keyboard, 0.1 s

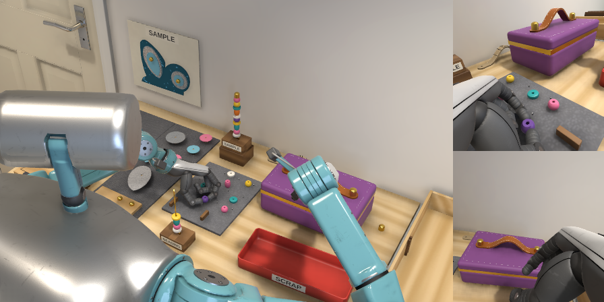R 158 805 903, -31 87 39, 78 0 63, 13, tips 15 27 124, 16 67 126, 6 44 74. L -57 1013 1092, 31 82 -48, -84 0 -54, 5, tips 18 -32 106, 18 -61 108, 7 -43 67. Base. Camera 1026, 0 61 79, 100 0 0

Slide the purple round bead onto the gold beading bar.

L> a3 r13 s4 x2 thumb 0 1 1
